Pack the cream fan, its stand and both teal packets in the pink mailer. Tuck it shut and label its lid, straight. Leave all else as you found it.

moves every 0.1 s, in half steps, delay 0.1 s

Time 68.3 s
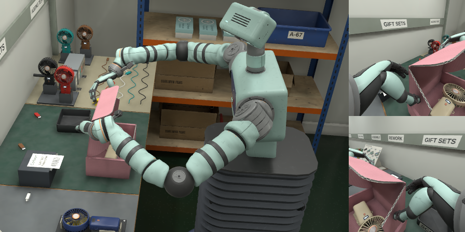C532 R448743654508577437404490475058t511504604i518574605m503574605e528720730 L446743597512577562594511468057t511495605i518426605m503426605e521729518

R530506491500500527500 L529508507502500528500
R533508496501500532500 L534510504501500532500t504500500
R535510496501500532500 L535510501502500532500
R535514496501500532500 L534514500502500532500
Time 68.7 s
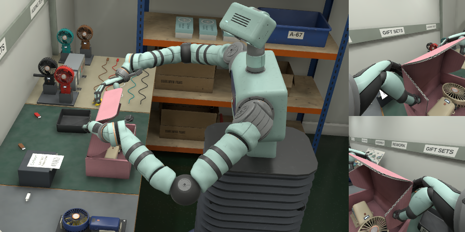C532 R455745652490577438409468475057t513505604i518575605m503574605e535726735 L453746598494577563589532468057t513496604i518425605m503426605e529737514

R533518496502500532500t502499500 L532518499502500534500
R530520497500500534500 L532520499502500534500
R530522497500500534500 L532520499502500532500
R530522499501500532500i500499500 L529522501501500532500
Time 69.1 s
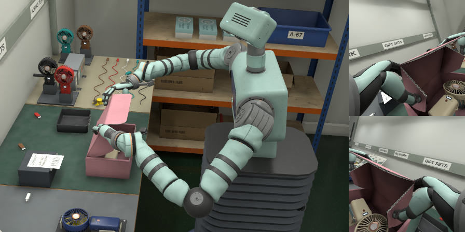C532 R460749652473574438418449474058t513505604i518575605m503574605e545738735 L458749598477574564580552469058t513496604i518425605m503426605e540747513

R528524498501500532500 L527524500501500532500i500502500
R526528498502502534500 L525526500502500532500t501501500
R521528498502502532500 L523526501502500532500
R520524498501500530500i500498500 L519526500501500530500i499502500
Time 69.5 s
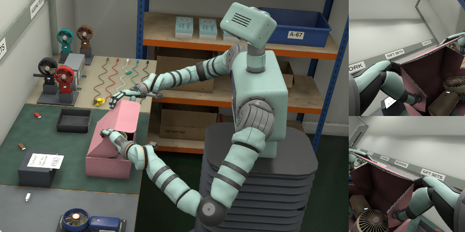C532 R465755652453564439435428474058t513504604i518575605m503574605e556750732 L463755598458564564563572469058t513496604i518425605m503426605e550754514

R517522499500500525500t501500500 L517522499500500525500
R513516500499500516500i500498501 L513514500501500517500t501500500
R509508499499500510500 L508508500501500509500i500502500
Rt501500500 L506502500501500504500
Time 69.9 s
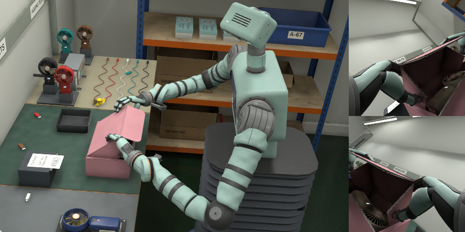C532 R468759651445557439445420474058t513504604i518575605m503574605e561754730 L465759598450558565552580470058t513496604i517425605m503426605e554756513

hold
Ri501498500 L502498501
R503498499 Li501502500
R503496499501500496500t501499501i501500500m500502500 L502496501499500496500t502501500i501501500m500498500
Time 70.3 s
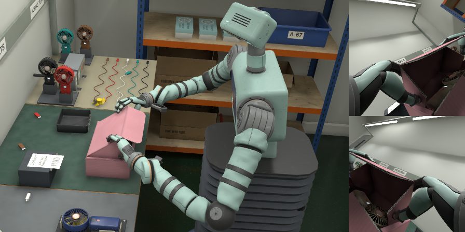C532 R468759651445557439446420474058t513504604i518574606m503574605e561754730 L466759598449557565551580470058t513496604i517426605m503426605e554756513

R506490502504496474500 L507488498496504474500i501500500
R508482502505492449500t501497500i500502499m500503500 L509482497491508449500t502502500i500499500m500498500
R510478501505492437500 L509480497488508438500i500498501m500498500
R510480503506492435500t502497500i499503500m500503500 L508480496488508438500t501502501
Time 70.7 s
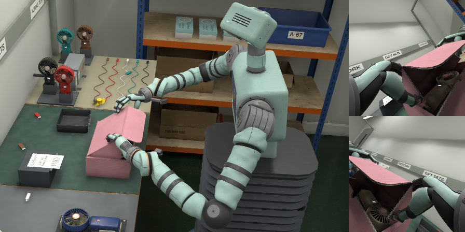C532 R470757652474575439422447468064t512500604i518577605m503577605e553741737 L468757597478575562576553462063t514498604i518422605m503423605e548749510

R507480504507492439500i500503500 L508480496490508440500t501503501i500498501m500498500
R505480504505496443500t500498500i500503500m500502500 L506480495490504444500t499503500i500498500m500498500
R506480502501500450500m500502500 L505480497494500452500i500498500m500498500
R506480502497502457500t499498500i500503500m500503500 L504482499499496458500t499503500i500497500m500497500
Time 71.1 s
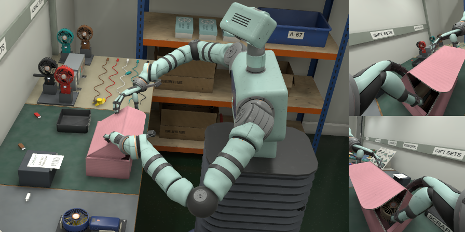C532 R472754653507580441408482465070t513498605i518580605m503582605e541719741 L469754596511580558589518459070t513502605i518419606m503418605e536734506

R504482499497504461500t499498500 L502482501499496462500t499502500
R503482499497506463500t499497500i500502500m500502500 L502484501499496462500t500503500i500497500m500498500
R501484498497506463500i500502500 L502484501499494462500
R501486498497506463500t500497500i500502500m500502500 L502486501499494462500t500503499i500498499m501498500
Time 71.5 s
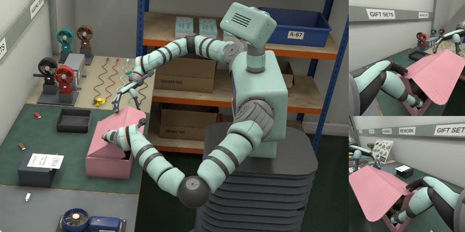C532 R472751652524575439405505469076t513495605i518583605m503585605e536714739 L470751596529575559592494462077t513505605i518416606m503414605e529726508

R501486496499508464500m500501500 L501486503500492466500t500502500
R502488492499514470500t500501500m500499500 L502488507498486472500t499500500i500500499m500503501
R506492489504528482500t500501500i500499500m500497500 L505492510495472484500t500499500
R508494488508540494500t500502500i500498500m500496500 L508494513491460495500t500498500i500502500m499504500
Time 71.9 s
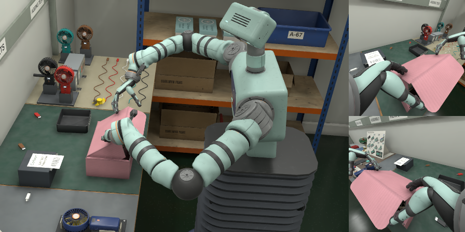C532 R472749651529570434405527486078t513495605i518584605m504586605e533709738 L470749598534570563594474478078t513505604i518416605m504413605e526721509

R509496486510544503500t500504501i500496501m500497501 L511496512491456501500t500497501i500503501m499502500
R508500488508540509500t500509502i499493502m499496501 L509500511493460508500t500492501i500507501m499503500
R506504489504524522500t500513501i499491501m499495500 L506506508499474523500t500487502i500509502m499505501
R504510493501510536500t500513501i500491501m499494500 L505510506503490537500t500483501i500511501m499507501
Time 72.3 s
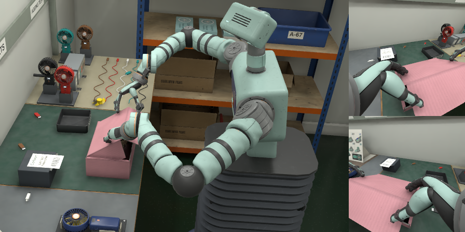C532 R473750649508574433402518509065t513502606i517577607m504583605e533707738 L471750600512574566598482502066t513498606i518422606m504416605e527720507

R506512495501502544500t501518500i500489500m500493500 L507512504503498543500t501483500i499511501m500507501
R507514498501500544500t500513499 L508514502501500544500t500488500i499507500m500505500
R506516500501500544500t500487498i500509499m500502500 L504514499501500544500t500499500i500499500m500501500
R504516501501500544500t499484498i500509499m500499500 L502516501503500545500t499506499i500496499m500502499
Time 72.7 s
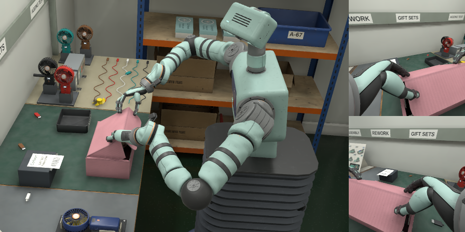C532 R473753648483573434402485509049t514513606i517570607m504577605e539721740 L471753601487573567599515503047t514486606i517431607m503422606e535733506

R499512502501500536500t499483498i500509499m500502500 L500514500503500537500t499507499m500499500
R500510500500502525500t500495499i500503499e521546494 L500512500500500525500t499513498i500492499
R500506500500502515500m500501500 L500508500500500513500t498512498m500499500
Rt500502500 Lt498510498
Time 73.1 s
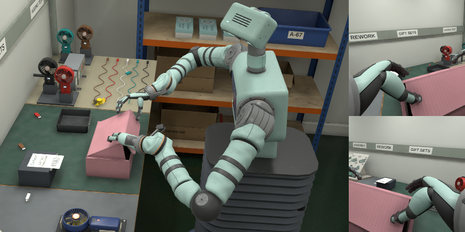C532 R472755648468568434407465510069t513498604i518579605m504579605e545731739 L471755601473568568594534502067t513502604i517422606m503421606e541742508

Lt498506498
Rt499503500 Lt499501500
Rt499502500i500498500m500498500 L503498499499498502500t500495501i500501500m500502500
R500502500501500509500t499508501i500496500 L500500500501498511500t501492502m500501500
